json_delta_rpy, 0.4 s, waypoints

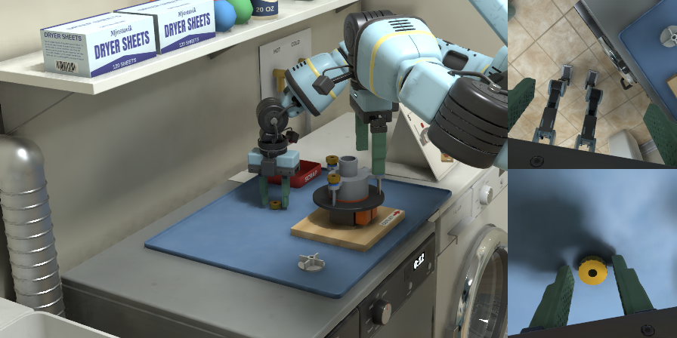R 543 -517 27, 0 0 -100, -90 44 0, 39. L 432 -20 306, 0 0 -100, 0 -100 0, 110. Base. Camera 735 1301 794, -8 -93 -35, -99 10 -5

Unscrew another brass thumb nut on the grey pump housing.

{"right": {"position": {"x": -18.9, "y": 11.9, "z": 40.0}, "rotation": {"roll": 0.0, "pitch": -0.1, "yaw": -29.1}}, "left": {"position": {"x": -0.2, "y": 0.1, "z": 0.1}}, "base": {"forward": 0.0, "left": 0.1, "turn_left": 0.0}}
